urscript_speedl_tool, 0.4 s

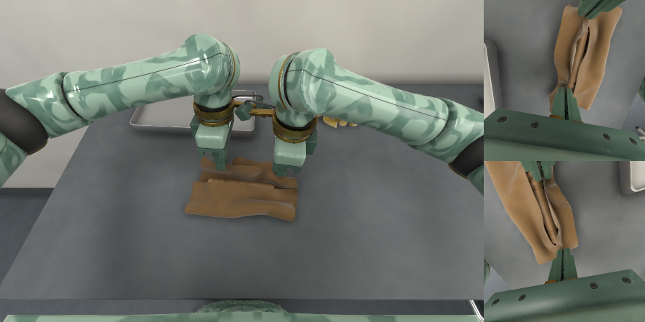R 83 387 250, 0 100 0, 15 0 99, 2. L -44 392 269, 2 99 -15, -13 -15 -98, 2. Base. Head 0 55. Camera 1318, 0 82 57, 100 0 0

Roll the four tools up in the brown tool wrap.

speedl(in_tool([0.007, 0.058, 0.072, 0.00, 0.00, 0.00]), a=5) # right
rq_move(250) # right
speedl(in_tool([-0.007, -0.074, 0.060, -0.34, 0.09, -0.02]), a=5) # left
rq_move(248) # left
set_base([0.000, 0.000, 0.000])
set_head([0.00, 0.00])
